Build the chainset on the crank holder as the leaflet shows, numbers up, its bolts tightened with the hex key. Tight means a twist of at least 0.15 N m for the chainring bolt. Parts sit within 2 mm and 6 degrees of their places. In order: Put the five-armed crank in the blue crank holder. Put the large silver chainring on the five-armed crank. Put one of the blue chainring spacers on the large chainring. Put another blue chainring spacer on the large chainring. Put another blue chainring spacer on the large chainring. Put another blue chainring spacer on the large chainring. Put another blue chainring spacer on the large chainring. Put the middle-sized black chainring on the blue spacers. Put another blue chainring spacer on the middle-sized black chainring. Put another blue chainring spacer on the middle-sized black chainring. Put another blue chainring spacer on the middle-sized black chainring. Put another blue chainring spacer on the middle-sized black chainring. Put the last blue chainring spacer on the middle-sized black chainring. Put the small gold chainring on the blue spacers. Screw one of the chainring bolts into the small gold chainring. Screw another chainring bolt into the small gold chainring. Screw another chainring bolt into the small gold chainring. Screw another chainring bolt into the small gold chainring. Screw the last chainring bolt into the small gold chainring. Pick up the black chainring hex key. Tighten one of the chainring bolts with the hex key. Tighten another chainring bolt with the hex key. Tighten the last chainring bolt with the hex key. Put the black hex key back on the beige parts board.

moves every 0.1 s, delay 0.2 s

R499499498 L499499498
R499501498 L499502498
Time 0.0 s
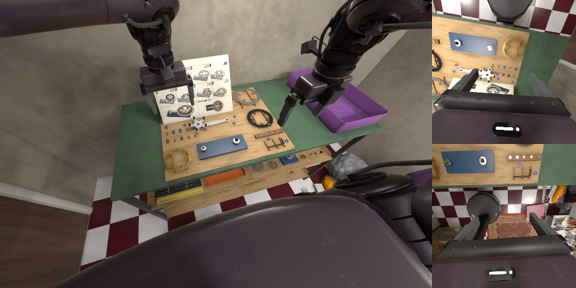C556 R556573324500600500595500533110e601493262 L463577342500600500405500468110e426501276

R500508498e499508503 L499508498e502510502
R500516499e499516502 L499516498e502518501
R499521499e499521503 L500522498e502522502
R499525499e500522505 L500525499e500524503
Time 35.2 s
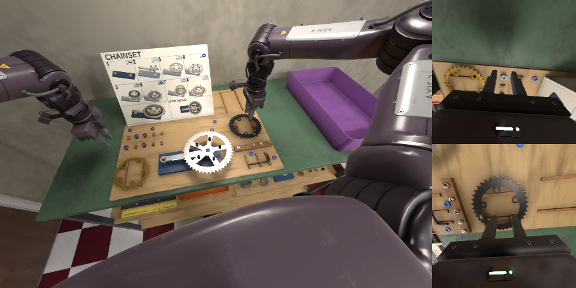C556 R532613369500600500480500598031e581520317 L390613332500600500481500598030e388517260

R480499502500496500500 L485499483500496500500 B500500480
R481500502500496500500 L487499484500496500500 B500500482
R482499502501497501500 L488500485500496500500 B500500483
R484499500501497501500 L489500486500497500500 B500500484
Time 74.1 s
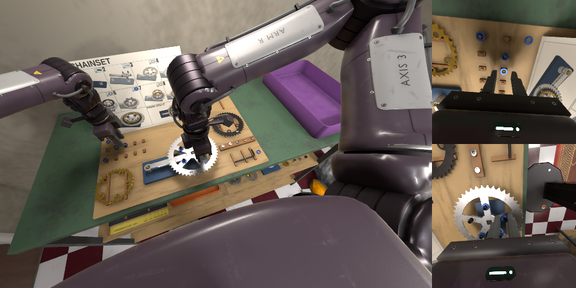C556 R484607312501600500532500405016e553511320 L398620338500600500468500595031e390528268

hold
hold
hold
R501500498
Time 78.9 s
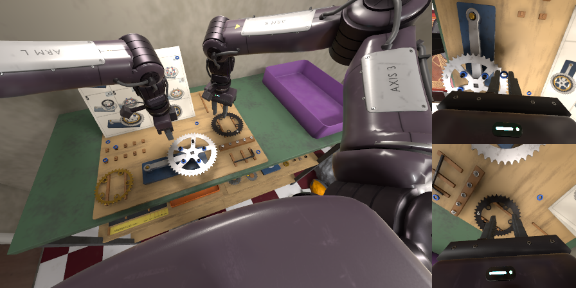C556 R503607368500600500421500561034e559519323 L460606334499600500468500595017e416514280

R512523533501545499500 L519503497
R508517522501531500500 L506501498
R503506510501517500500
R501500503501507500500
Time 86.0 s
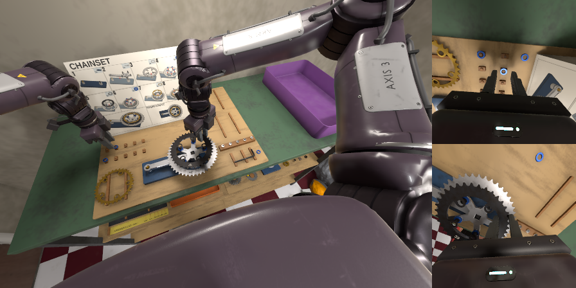C556 R484609335500600500558500582021e554515322 L389620335500600500468500595030e387525264

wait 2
R500500498
R500502497
R500503497
R500504498
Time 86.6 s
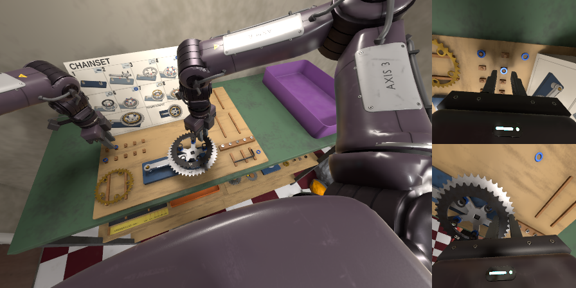C556 R484609335500600500558500582021e554516323 L390620335500600500468500595030e387525264

R501504498
R501503499
R501503499
R501503499
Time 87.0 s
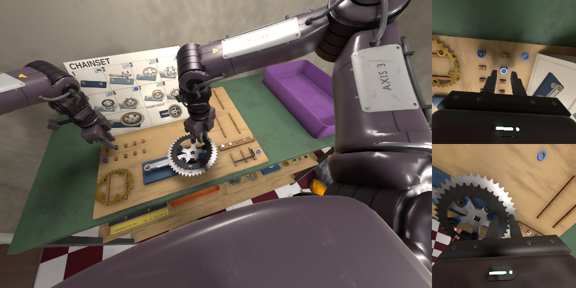C556 R484612334500600500558500582021e554517323 L390620335500600500468500595030e388525264

R501502499
hold
hold
R501499499500500500510 L502506499
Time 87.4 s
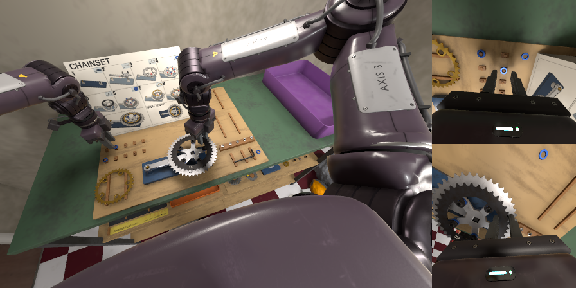C556 R484613334500600500558500582021e554518323 L390620335500600500468500595030e387525264

R501500499 L502513499
L501513499
R501499499 L501510499500500499470
R501495499 L501505499
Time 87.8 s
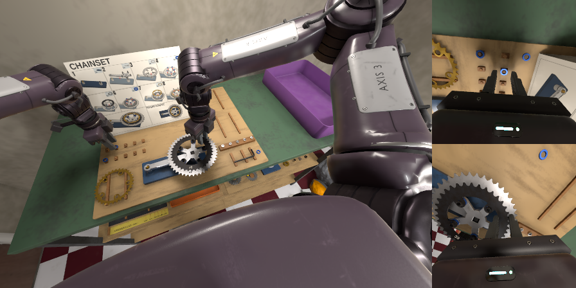C556 R484613334500600500558500582021e553518324 L390623336500600500468500595030e387527265

R501491499 L501501499
R501489499
R501490499
R501494499
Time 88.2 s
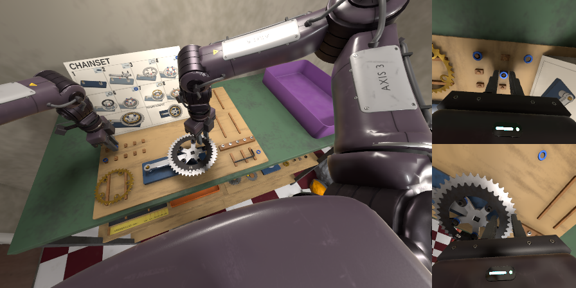C556 R484611334500600500558500582031e554517323 L390626336501600500468501595017e387529265

hold
R501499499
hold
hold
hold
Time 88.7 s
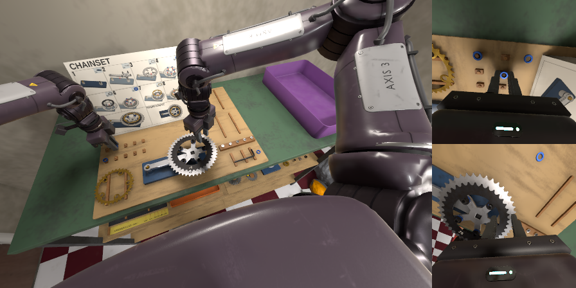C556 R484609334500600499558500582031e554516323 L390626336501600500468501595017e387529265

R503499505501497500500 L501493499
R507499514501491500500 L502485499500501501500
R515500530500481500500e504496498 L508469498500507501500
R522500545500471500500e503494497 L517457497500515500500
R526501554500465500500e500497499 L531459495500528500500
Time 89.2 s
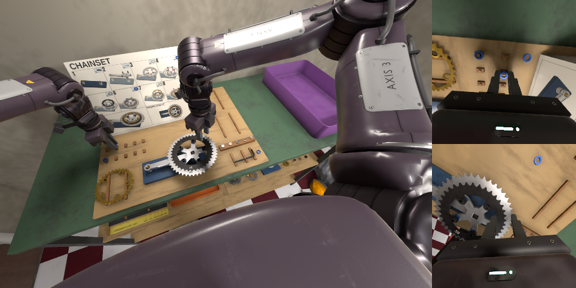C556 R486609339500600500549500587031e556515322 L391622336500600500470500595017e388525264

R527503557500463500500e497505503 L544470492500541500500
R527507556501464500500e494514507 L550484491500548500500e511486504
R524511550501467500500e490518508 L553494491499550500500
R517508535500476500500e489514506 L554499492500551500500
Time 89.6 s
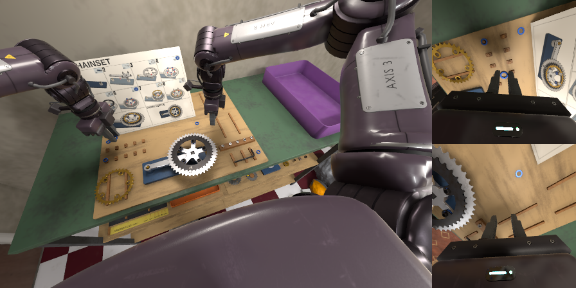C556 R496610360500600500505500600031e556515322 L403607334500600500510500599017e390516262

R509502518501487500500e492509504 L553499491500551499500
R504499505501495500500e495506503 L553499490500551499500
R501499499 L553499490500551499500
L553499491500551500500
